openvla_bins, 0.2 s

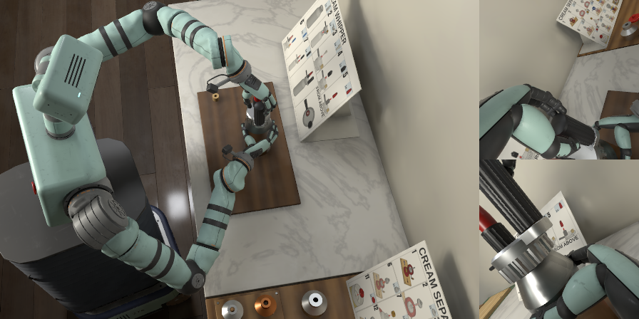R 55 -102 1577, -7 -83 56, 100 -7 2, 74, tips 13 -4 105, 18 84 106, 4 83 106. L 50 -140 1434, 5 48 88, -93 -30 21, 36, tips 13 -15 104, 20 -63 105, 6 -63 105. Base. Camera 1469, -3 -48 -88

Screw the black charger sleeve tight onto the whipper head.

128 128 128 128 128 128 188 128 128 128 128 128 128 128 128 128 128 128 128 126 87 55 113 128 128 128 128 128 128 128 128 128 128 128 128
